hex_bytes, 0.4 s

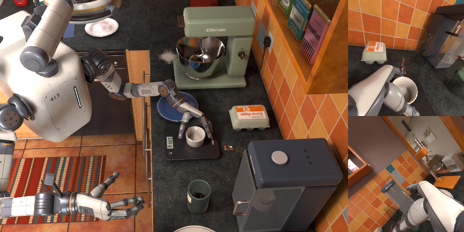R -125 834 476, 76 11 64, 65 -12 -75, 96, tips 15 -12 123, 21 106 124, 4 106 125, -13 107 122, -28 104 102. L 92 1053 838, 4 64 -77, -100 -1 -6, 96, tips 15 12 123, 21 -105 124, 4 -106 125, -13 -107 122, -28 -105 102. Camera 1112, 1 75 67, 100 -1 0

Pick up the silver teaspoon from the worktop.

8008008008008008000008008008008008008008008008008008008008008008009547FD64B800800800000800800800800800800800800800800800800800800800
